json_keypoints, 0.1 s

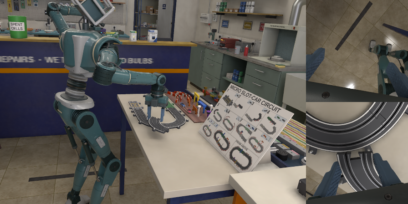R 165 -497 54, 0 -1 -100, 53 -85 0, 57. L 326 445 320, 0 0 -100, 0 -100 0, 110. Base. Camera -694 -1444 581, 62 71 -33, 76 -64 6
{"right": {"points": [164.7, -495.8, 174.1, 144.1, -463.9, 54.0, 185.1, -529.3, 54.3]}, "left": {"points": [326.2, 445.3, 439.6, 326.5, 380.3, 319.6, 326.3, 510.3, 319.7]}, "base": [0.0, 0.0, 0.000]}

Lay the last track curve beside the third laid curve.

{"right": {"points": [197.0, -448.4, 173.1, 181.5, -419.4, 53.0, 212.1, -479.0, 53.3]}, "left": {"points": [326.2, 445.4, 439.6, 326.5, 380.4, 319.7, 326.2, 510.4, 319.6]}, "base": [0.1, 0.0, 0.000]}
